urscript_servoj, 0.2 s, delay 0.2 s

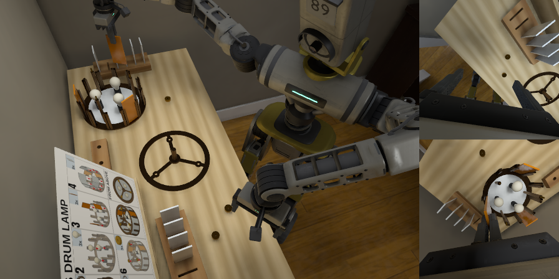R joints 61 112 -62 58 -81 97 16, 135 -737 276, 1 1 -100, 92 39 1, 5. L joints 132 8 -135 93 -43 61 -126, 441 49 247, 0 0 -100, 0 -100 0, 110. Torso joints 460. Base. Camera 741 76 969, -50 -30 -81, -55 83 4
servoj([1.0640, 1.9618, -1.0768, 1.0155, -1.4136, 1.6876, 0.2807]) # right
rq_move(244) # right
servoj([2.3104, 0.1462, -2.3530, 1.6260, -0.7461, 1.0612, -2.1951]) # left
rq_move(0) # left
set_torso([0.460])
set_base([0.000, 0.000, 0.0000])

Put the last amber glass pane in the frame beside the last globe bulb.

servoj([1.0798, 1.8826, -1.2211, 0.8267, -1.3828, 1.5807, 0.1416]) # right
rq_move(255) # right
set_base([0.000, 0.000, 0.0004])
